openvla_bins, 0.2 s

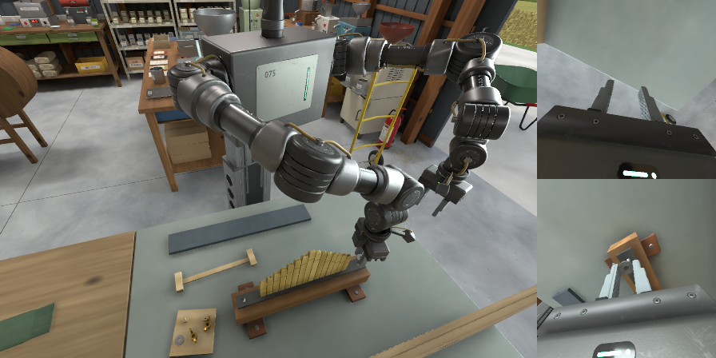R 277 232 723, -3 73 68, 5 68 -73, 23. L 488 84 740, -3 74 67, -56 -56 60, 44. Base. Camera 769, 3 -74 -67

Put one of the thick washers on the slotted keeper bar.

128 132 130 128 128 128 44 128 128 128 128 128 128 101 128 128 128
